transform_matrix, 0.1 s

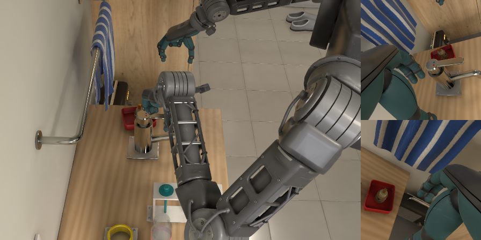R 536 -267 233, 0 0 -100, 96 27 0, 70, tips 15 4 125, 24 89 125, 6 89 125, -10 40 66. L 453 41 257, 0 0 -100, -79 61 0, 62, tips 15 -8 124, 24 -86 125, 7 -85 125, -10 -40 66. Base. Camera 60 919 1155, 26 -68 -68, -91 -40 5
right matrix: -0.266 0.964 -0.005 0.536 0.964 0.266 0.000 -0.267 0.001 -0.005 -1.000 0.233; gripper: 0.070; thumb: 0.015 0.004 0.125; index: 0.024 0.089 0.125; middle: 0.006 0.089 0.125; ring: -0.010 0.040 0.066
left matrix: -0.607 -0.795 -0.005 0.453 -0.795 0.607 -0.002 0.041 0.004 0.003 -1.000 0.257; gripper: 0.062; thumb: 0.015 -0.008 0.124; index: 0.024 -0.086 0.125; middle: 0.007 -0.085 0.125; ring: -0.010 -0.040 0.066
base: 0.000 0.000 0.000

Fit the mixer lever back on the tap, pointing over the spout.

done
